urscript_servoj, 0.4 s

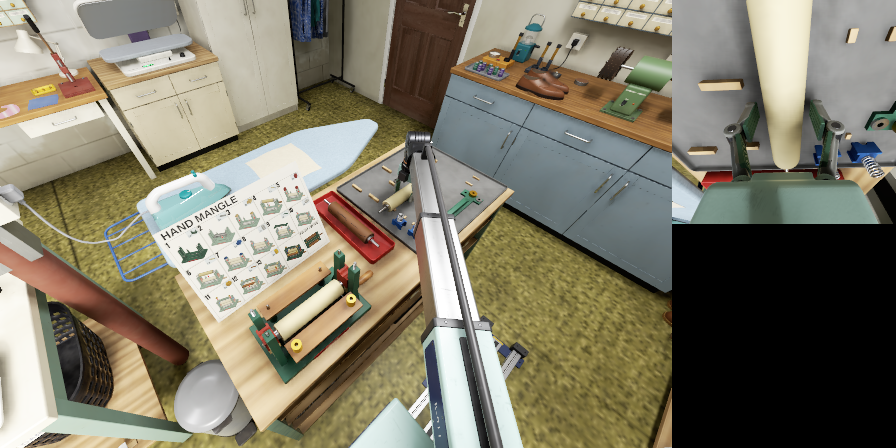R joints -45 89 234 234 0 -89 44, 707 654 34, 0 -1 -100, 2 -100 0, 65. Torso joints 642. Base. Head 50 50. Camera 4 229 778, 41 49 -77, 77 -64 0
servoj([-0.7838, 1.5483, 0.234, 0.234, -0.0006, -1.5548, 0.7617])
rq_move(81)
set_torso([0.642])
set_base([0.000, 0.000, 0.0000])
set_head([0.8739, 0.8736])

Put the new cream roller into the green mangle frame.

servoj([-0.7836, 1.5447, 0.233, 0.233, 0.0002, -1.5423, 0.7614])
rq_move(188)
